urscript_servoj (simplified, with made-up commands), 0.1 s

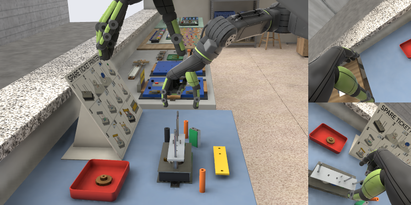R joints 110 70 -108 118 65 -65 66, 488 -305 186, 1 7 -100, 98 -18 0, 47, tips 15 4 125, 15 88 126, 6 44 74, -10 40 67, -21 39 60. L joints 111 21 -73 80 -107 98 -124, 551 67 410, 0 0 -100, -100 0 0, 96, tips 15 12 123, 21 -106 124, 4 -106 125, -13 -107 122, -28 -104 102. Torso joints 418. Base. Camera 503 619 513, 6 -94 -33, -100 -5 -3
right: servoj([1.9172, 1.2269, -1.8893, 2.0526, 1.1295, -1.1405, 1.1448])
right: rq_move(131)
right: set_thumb([0.015, 0.004, 0.125])
right: set_index([0.015, 0.088, 0.126])
right: set_middle([0.006, 0.044, 0.074])
right: set_ring([-0.010, 0.040, 0.067])
right: set_little([-0.021, 0.039, 0.060])
left: servoj([1.9367, 0.3580, -1.2723, 1.3924, -1.8670, 1.7129, -2.1679])
left: rq_move(0)
left: set_thumb([0.015, 0.012, 0.123])
left: set_index([0.021, -0.106, 0.124])
left: set_middle([0.004, -0.106, 0.125])
left: set_ring([-0.013, -0.107, 0.122])
left: set_little([-0.028, -0.104, 0.102])
set_torso([0.418])
set_base([0.000, 0.000, 0.0000])

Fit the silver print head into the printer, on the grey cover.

right: servoj([1.8815, 1.2870, -1.9073, 2.0973, 1.0039, -1.2780, 1.3712])
right: rq_move(163)
right: set_thumb([0.015, 0.014, 0.125])
right: set_index([0.015, 0.081, 0.125])
right: set_ring([-0.010, 0.041, 0.066])
left: servoj([1.9365, 0.3567, -1.2726, 1.3899, -1.8672, 1.7122, -2.1693])
set_base([0.000, 0.000, -0.0003])
